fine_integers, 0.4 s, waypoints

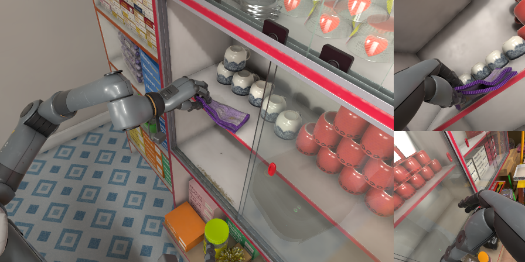R 368 -335 968, 85 21 -48, 15 -98 -15, 96, tips 17 -13 122, 29 106 124, 6 107 125, -18 107 121. L 644 -25 1023, 68 -15 -72, -70 17 -69, 3, tips 16 -41 125, 25 -60 125, 6 -61 125, -13 -48 121. Camera 163 -406 1569, 52 44 -73, 64 -77 0
36758,-33500,96798,-25321,-808,-14757,9600,1683,-1268,12194,2906,10595,12350,560,10698,12462,-1797,10677,12109,64389,-2464,102334,-15776,19958,-7944,300,1637,-4142,12472,2468,-6035,12549,560,-6148,12476,-1261,-4767,12135

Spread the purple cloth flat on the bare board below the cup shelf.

36760,-33506,96803,-25321,-812,-14756,9600,1682,-1267,12195,2905,10594,12350,560,10697,12462,-1797,10676,12109,60984,-5570,106251,-16174,20500,-7306,0,1844,-6005,11751,2363,-4730,12155,560,-5496,12285,-1265,-5205,12131
